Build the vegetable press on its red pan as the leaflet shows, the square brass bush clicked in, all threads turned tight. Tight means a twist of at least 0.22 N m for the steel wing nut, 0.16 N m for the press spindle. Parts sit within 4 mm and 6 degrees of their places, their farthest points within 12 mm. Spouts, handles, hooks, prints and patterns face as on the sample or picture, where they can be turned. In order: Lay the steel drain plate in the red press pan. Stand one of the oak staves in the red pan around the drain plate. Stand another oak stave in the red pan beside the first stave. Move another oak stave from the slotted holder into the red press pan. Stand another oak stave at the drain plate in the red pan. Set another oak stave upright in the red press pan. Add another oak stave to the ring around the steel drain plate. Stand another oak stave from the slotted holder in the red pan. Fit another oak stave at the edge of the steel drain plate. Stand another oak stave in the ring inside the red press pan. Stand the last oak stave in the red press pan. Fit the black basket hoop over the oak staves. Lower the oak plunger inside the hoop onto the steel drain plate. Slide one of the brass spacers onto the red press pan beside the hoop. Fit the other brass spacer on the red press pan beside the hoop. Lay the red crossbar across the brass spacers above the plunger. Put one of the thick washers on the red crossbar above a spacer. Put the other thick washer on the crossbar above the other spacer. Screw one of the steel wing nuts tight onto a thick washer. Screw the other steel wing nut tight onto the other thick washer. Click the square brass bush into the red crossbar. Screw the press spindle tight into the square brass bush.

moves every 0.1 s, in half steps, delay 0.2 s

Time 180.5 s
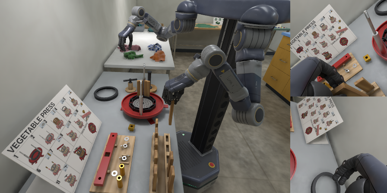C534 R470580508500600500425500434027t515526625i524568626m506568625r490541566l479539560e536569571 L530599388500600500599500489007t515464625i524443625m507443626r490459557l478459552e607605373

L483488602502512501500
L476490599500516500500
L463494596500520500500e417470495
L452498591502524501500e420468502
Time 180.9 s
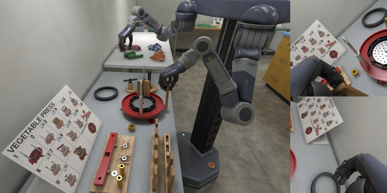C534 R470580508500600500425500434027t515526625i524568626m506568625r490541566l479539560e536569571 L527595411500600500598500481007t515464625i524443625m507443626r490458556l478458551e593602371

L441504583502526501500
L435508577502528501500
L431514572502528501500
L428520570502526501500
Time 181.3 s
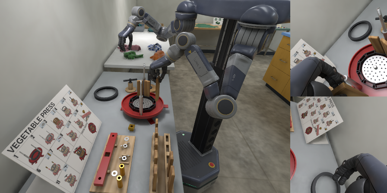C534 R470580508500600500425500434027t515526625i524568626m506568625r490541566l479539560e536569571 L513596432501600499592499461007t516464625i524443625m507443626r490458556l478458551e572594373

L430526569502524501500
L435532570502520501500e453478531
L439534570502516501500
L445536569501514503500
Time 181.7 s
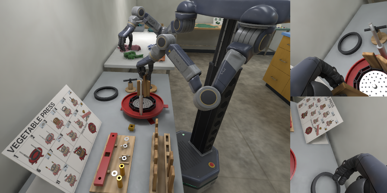C534 R470580508500600500425500434027t515526625i524568626m506568625r490541566l479539560e536569572 L500601446501600499584499446007t516464625i524443626m507443626r490458556l478458551e562590378

L454536566501512503500
L461532558501508503500
L467528550502506501500
L472526542502504501500
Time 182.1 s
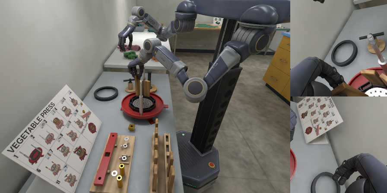C534 R470580508500600500425500434027t515526625i524568626m506568625r490541566l479539560e536569572 L488608461501600499579499438007t516464625i524443626m507443626r490458556l478458551e553586387

L483522529
L491518518501502503500
L497516508
L502514501502500501500
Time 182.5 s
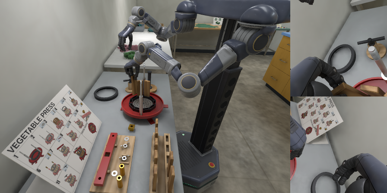C534 R470580508500600500425500434027t515526625i524568626m506568625r490541566l479539560e536569571 L483614470501600499577499436007t516464625i524443626m507443626r490458556l478458551e549585394

L502508497
L502502497
hold
hold
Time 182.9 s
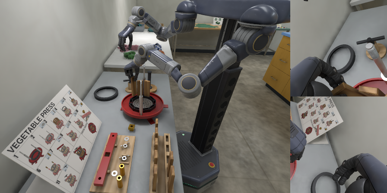C534 R470580508500600500425500434027t515526625i524568626m506568625r490541566l479539560e536569571 L482616471500600500577500436007t516464625i524443626m507443626r490458556l478458551e550586395

L498500499
L497502498
L498506499
L501510498
L501514498
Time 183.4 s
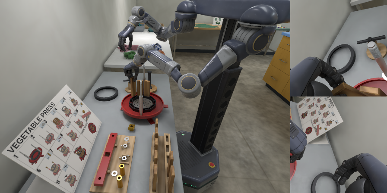C534 R470580508500600500425500434027t515526625i524568626m506568625r490541566l479539560e536569571 L482617471500600500577500436007t516464625i524443626m507443626r490458556l478458551e549586395

L503514499
L503514499e499498497
L503514499i498509497m498512494r500499500
L504514498
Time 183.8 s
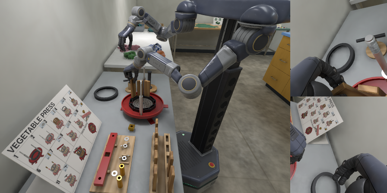C534 R470580508500600500425500434027t515526625i524568626m506568625r490541566l479539560e536569571 L481620471500600500577500436007t516464625i524443626m507443626r490458556l478458551e550587396

L507518500499502502500
L507518500499504504500
L507516500
L504510501
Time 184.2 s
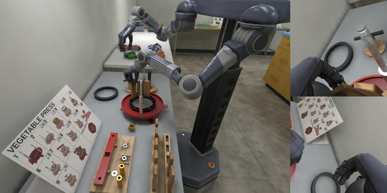C534 R470580508500600500425500434027t515526625i524568626m506568625r490541566l479539560e536569571 L482625471499600500576501435007t515464625i524442626m506443626r490457556l478458551e552588395

L501502498499500502500
hold
L503498499
Lt502483494i498508497m500508496
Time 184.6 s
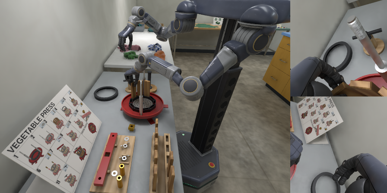C534 R470580508500600500425500434027t515526625i524568626m506568625r490541566l479539560e536569571 L482626471498600499576501435007t516464625i524442626m506443626r490457556l478458551e552589395

Lt501494498i499503499m500503498
L503496499t500501500i500499500m500499500
Lt500502500i500498500m499498500
L503494499t500503500i500496500m500497500
Lt500504500i500496500m500496500
L503492499t500506500i500493500m500493500r500501502l501502502
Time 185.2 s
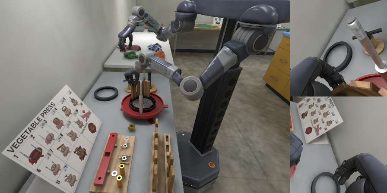C534 R470580508500600500425500434027t515526625i524568626m506568625r490541566l479539560e536569571 L482626471498600499576501435010t515467625i524441626m506441626r490457556l478458551e552589395

L503480499i500495500r500502506l500501503
L501466498t500502500r500501504l501502506
L502464494r500501503
L500470488500498500500r500500502l500501502
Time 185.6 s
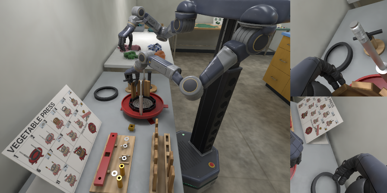C534 R470580508500600500425500434027t515526625i524568626m506568625r490541566l479539560e536569571 L482624471498600499576501435022t515472625i524435626m506435626r490458558l478460553e552588395

L494472472500496500500i500501500l500500502
L489468452500494500500m500500499r500500502
L487462429501488498500r500500502
L486456412501486498500r500500502l501500502
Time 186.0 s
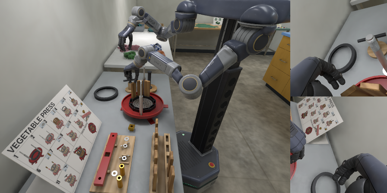C534 R470580508500600500425500434027t515526625i524568626m506568625r490541566l479539560e536569571 L481617468498600499577501436023t515472625i524434626m506434626r490459562l478461557e550586393

L489456404500484500500r500500502e512488453
L494460400500484500500e516488451
L503466397500484500500
L511472397500484500500r500501501
